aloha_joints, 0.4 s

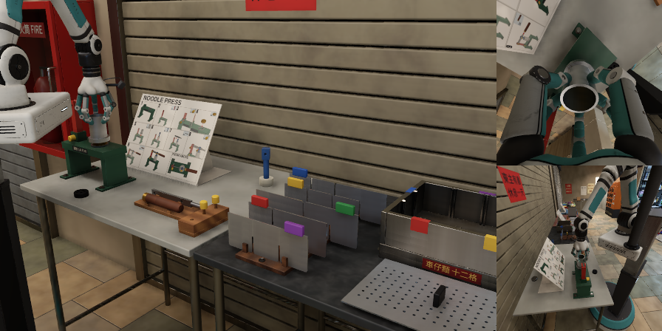R joints -70 15 130 1 35 -146, 192 373 232, -1 0 -100, -82 -58 1, 51, tips 0 -33 145, 32 -11 146, 20 27 146, -20 27 146, -31 -11 146. Torso joints 815. Base. Camera 680 -1350 615, 2 95 -31, 100 -3 -2
[-1.225, 0.264, 2.267, 0.012, 0.611, -2.541, 0.32, 0.000, -0.033, 0.145, 0.032, -0.011, 0.146, 0.020, 0.027, 0.146, -0.020, 0.027, 0.146, -0.031, -0.011, 0.146, 0.815, 0.000, 0.000, 0.000]

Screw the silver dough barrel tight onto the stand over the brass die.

[-1.226, 0.294, 2.270, 0.013, 0.577, -2.541, 0.23, 0.000, -0.010, 0.134, 0.000, 0.002, 0.128, 0.000, -0.002, 0.127, 0.001, -0.001, 0.127, 0.002, 0.000, 0.127, 0.815, 0.000, 0.000, 0.000]
